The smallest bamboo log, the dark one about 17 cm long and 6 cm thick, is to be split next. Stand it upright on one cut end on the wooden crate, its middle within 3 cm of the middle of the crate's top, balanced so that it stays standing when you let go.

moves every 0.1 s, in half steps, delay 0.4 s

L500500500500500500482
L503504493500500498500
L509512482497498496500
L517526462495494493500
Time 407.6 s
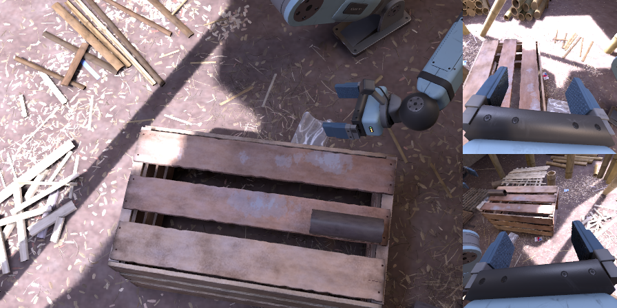C567 R397788517510532406401497489094e443793644 L512811403408533523530517594094e609774473

L527542442492492489500
L533552428491490485500
L536556422491490483500
L536558422490488482500
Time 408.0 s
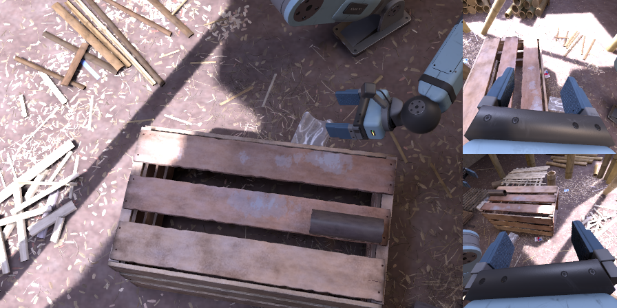C567 R397788517510532406401497489094e443793644 L513813400409535522529518594076e609774472

L536560422490488480500
L534560422490488480500
L534562422489488478500
L532566426491488475500
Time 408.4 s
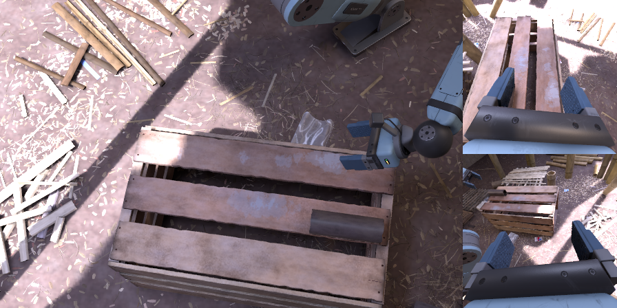C567 R397788517510532406401497489094e443793644 L520824384412546513524521595076e606774465

L530566427491488475500
L525556440494490479500
L516540458495492485500
L508524476496496491500
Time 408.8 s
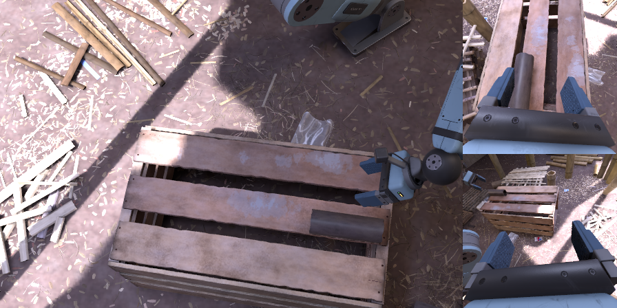C567 R397788517510532406401497489094e443793644 L528838367420560501520524595076e600774455

hold
hold
hold
L500502500
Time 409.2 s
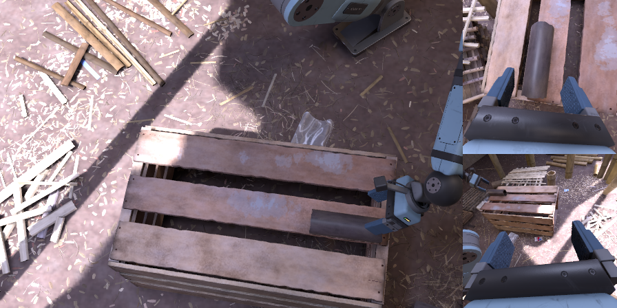C567 R397788517510532406401497489094e443793644 L532849356429570494517526595076e592774446

L496516499
L491532496
L486546492
L486552491
L486548491
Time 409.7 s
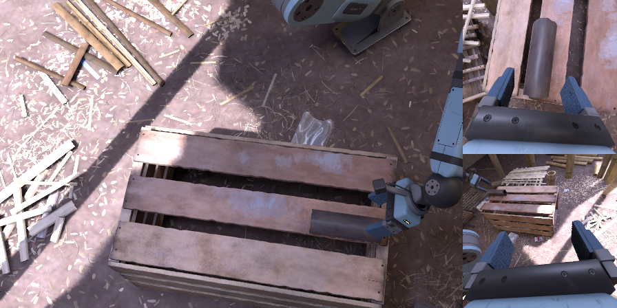C567 R397788517510532406401497489094e443793644 L533850355429571493517526595076e591774445

L490538492
L495526493500498498500
L495516497
L498508498
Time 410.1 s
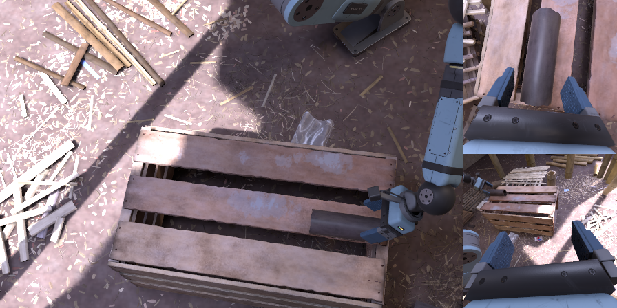C567 R397788517510532406401497489094e443793644 L530859354429570493517526595076e582777442

hold
hold
hold
L500500500500500500460
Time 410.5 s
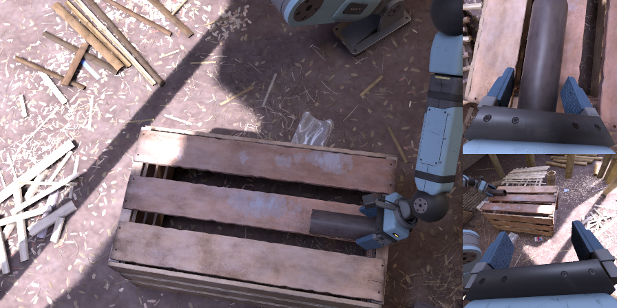C567 R397788517510532406401497489094e443793644 L528865352430571493517526595076e574778439

L500500500500500500460
L500500500500500500460
L500500500500500500490
L500492500498502500490
L498478500494502499490
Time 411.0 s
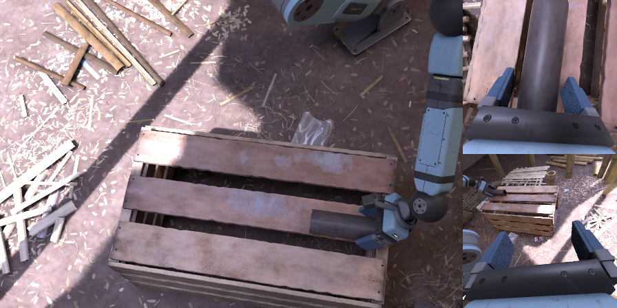C567 R397788517510532406401497489094e443793644 L528865352430571493517526595075e574778438

L494466499484506499500
L488460500473510497500e548498527
L482458501466512494500e547496530
L474458505466512494500e538498527
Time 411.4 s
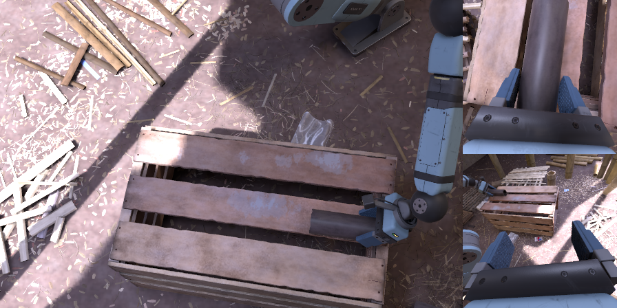C567 R397788517510532406401497489094e443793644 L528865352430571493517527595061e574778439

L469464508466512492500
L465468509468512492500
L459468508467514490500
L455472511467514488500
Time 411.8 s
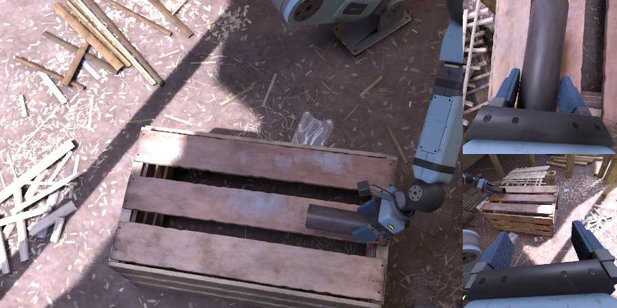C567 R397788517510532406401497489094e443793644 L526857352432571484524543587061e584777444

L451474512469512486500
L449476512471512485500
L445476513471512485500
L443480513470512483500
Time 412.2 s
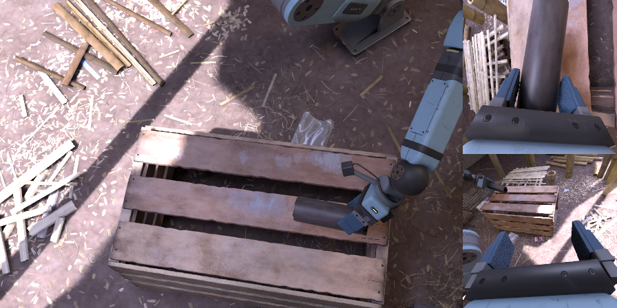C567 R397788517510532406401497489094e443793644 L518850354435571473536561571061e590777449

L444482515470512481500
L442482515472512481500
L442484515473512479500
L442486514473510477500
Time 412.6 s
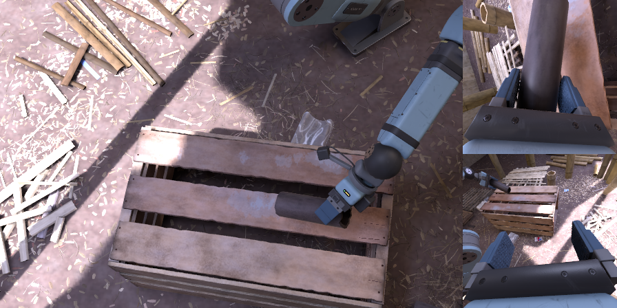C567 R397788517510532406401497489094e443793644 L507844357440570462550570551061e591776449

L444488515475510476500
L444490515477512476500
L446492515477512474500
L446492515479512474500
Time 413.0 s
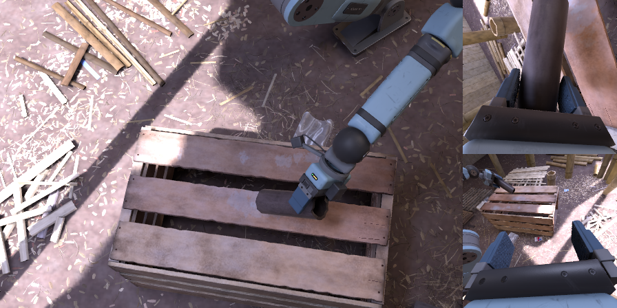C567 R397788517510532406401497489094e443793644 L494841360447570452565570530061e584782452

L449492512480512473500
L454494513480512471500
L458496512480510471500
L462498512482510471500e464506491
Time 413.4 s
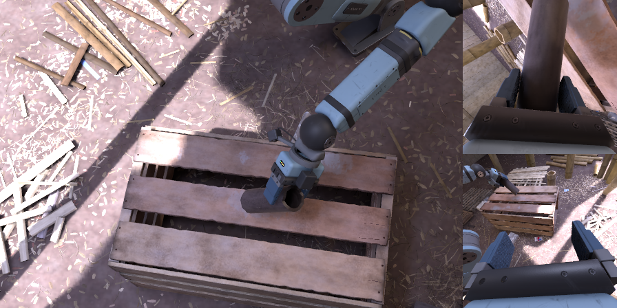C567 R397788517510532406401497489094e443793644 L481839363456569443579560511061e573788457

L467502508486512468500
L471502508488512468500
L477502507488510468500
L485506505488510468500
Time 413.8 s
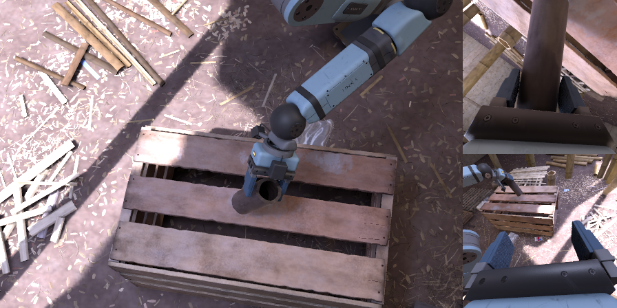C567 R397788517510532406401497489094e443793644 L471838366466569436591542496061e564791458

L488506502491510473500
L494506501494508481500
L498504500498504488500
hold
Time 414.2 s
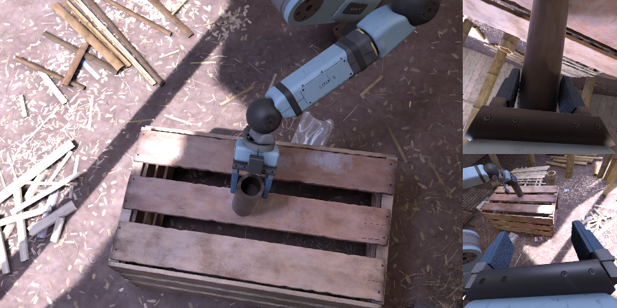C567 R397788517510532406401497489094e443793644 L464838368477569431597517485061e557791455

hold
hold
L500502500
L500506502
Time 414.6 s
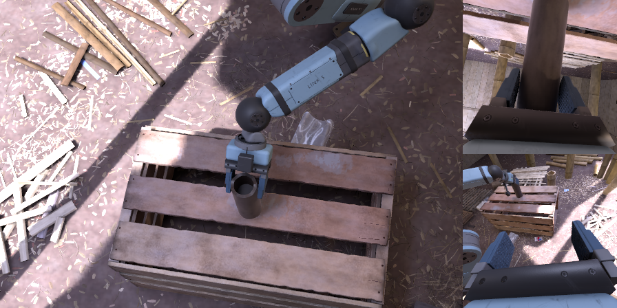C567 R397788517510532406401497489094e443793644 L463840368484568429598500479061e554790452

L500510502
L500510500
L500510500
L500510500
L500510500
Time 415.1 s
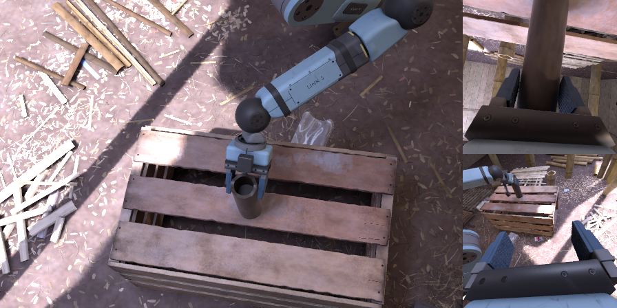C567 R397788517510532406401497489094e443793644 L463840368484568429598500479061e554790453

L500500500
hold
hold
hold
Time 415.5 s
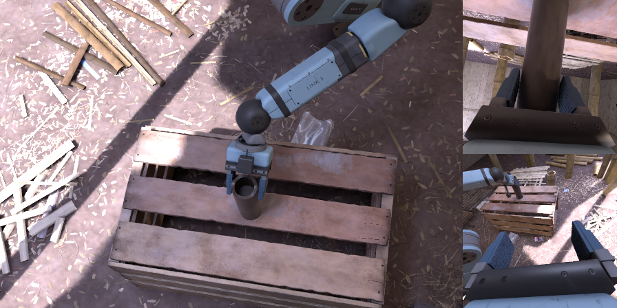C567 R397788517510532406401497489094e443793644 L463842368484568428598500479061e553791453

hold
hold
L500500500500500500533
hold
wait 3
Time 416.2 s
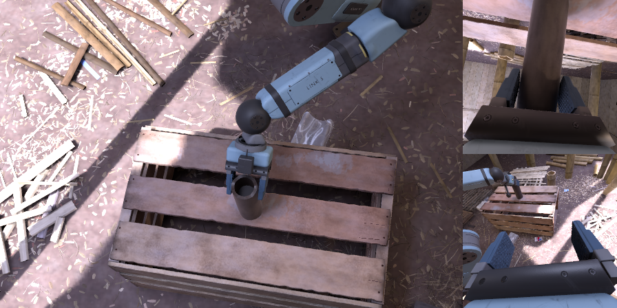C567 R397788517510532406401497489094e443793644 L463842368484568429598500479061e553791453

hold
L501496506
L503488514
L506474529
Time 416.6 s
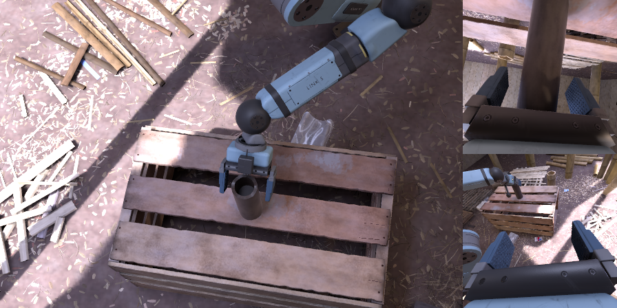C567 R397788517510532406401497489094e443793644 L463842368484568429598500479094e553791453

L510460549
L515454564
L516454570
L516454572
L517454574e537502532
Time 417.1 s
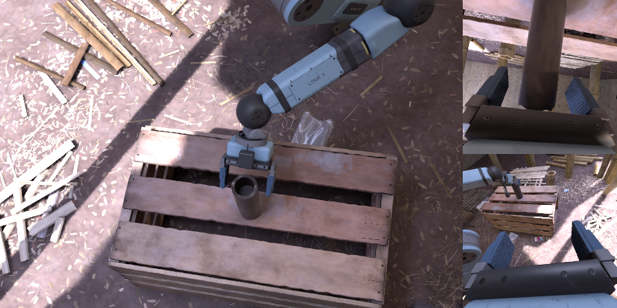C567 R397788517510532406401497489094e443793644 L463839372484568429598500479094e556791455

L515462566e532502526
L510472551e521502522
L507484533
hold
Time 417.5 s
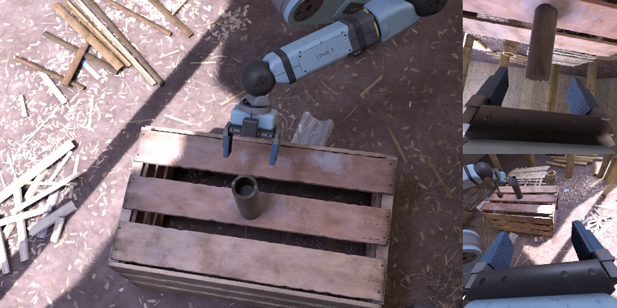C567 R397788517510532406401497489094e443793644 L467829387484568429598500478094e565793462

L500500502
hold
hold
L500500500
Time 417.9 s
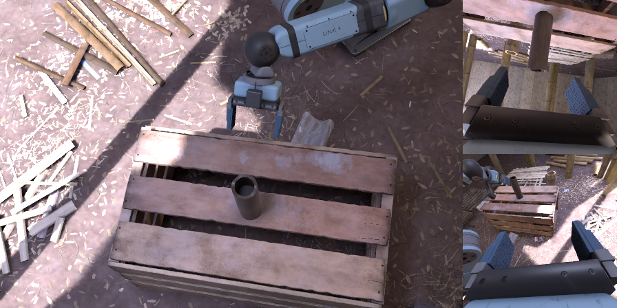C567 R397788517510532406401497489094e443793644 L469822398484568429598500479094e570793467

hold
hold
hold
hold
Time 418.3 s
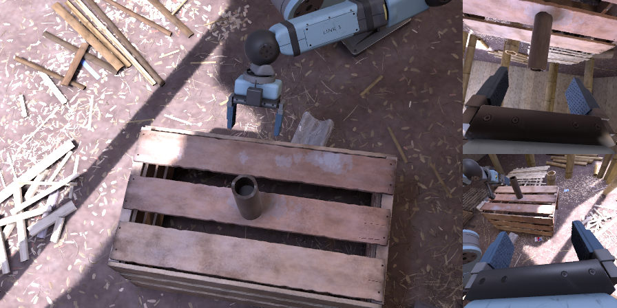C567 R397788517510532406401497489094e443793644 L469822399484568429598500479094e570793468

hold
hold
hold
hold
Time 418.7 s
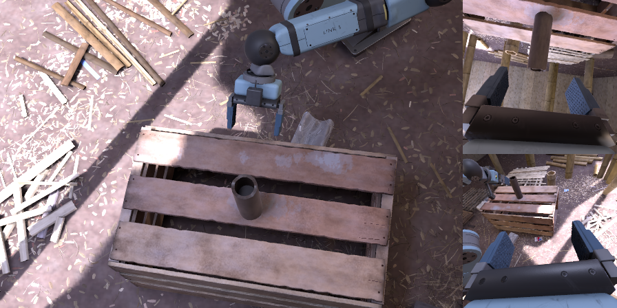C567 R397788517510532406401497489094e443793644 L469822399484568429598500479094e570793468

done
